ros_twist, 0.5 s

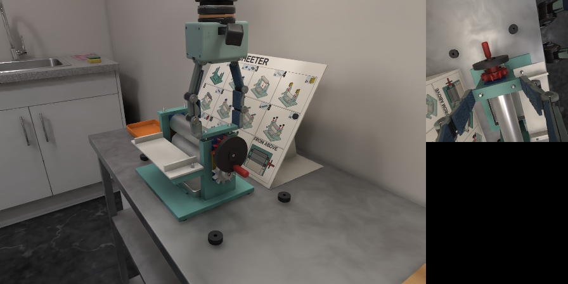R 480 63 976, 0 0 -100, -100 -1 0, 83. Base. Camera 186 -389 1171, 49 78 -40, 84 -54 -2

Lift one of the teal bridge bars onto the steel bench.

twist: {linear: {x: 0.030, y: -0.092, z: 0.066}, angular: {x: 0.00, y: -0.01, z: 0.08}}
gripper: {position: 0.074}
cmd_vel: {linear: {x: 0.000, y: 0.000}, angular: {z: 0.000}}
